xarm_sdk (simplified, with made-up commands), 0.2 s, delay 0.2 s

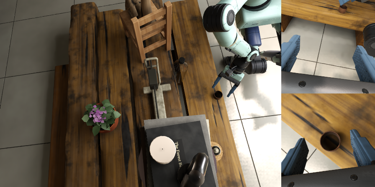R 289 -317 69, 45 -43 -78, -69 -72 0, 75. L 356 70 162, 5 -91 -42, -100 -5 0, 94. Camera 651 -656 1100, -36 -8 -93, 10 99 -12
right.set_servo_cartesian([289.0, -317.0, 69.4, 180.0, -38.5, -43.8])
right.set_gripper_position(676)
left.set_servo_cartesian([355.6, 69.8, 162.1, -179.6, -65.4, -87.5])
left.set_gripper_position(850)

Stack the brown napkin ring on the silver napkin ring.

right.set_servo_cartesian([296.9, -326.0, 33.1, 179.9, -38.5, -43.7])
